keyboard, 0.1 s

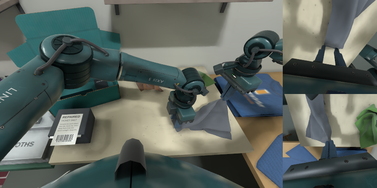R 318 392 341, 0 100 0, -30 0 96, 2. L 133 469 280, -1 100 0, 20 0 -98, 30. Base. Head -3 48. Camera 499, 0 74 67, 100 0 0

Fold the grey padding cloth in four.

L> f2
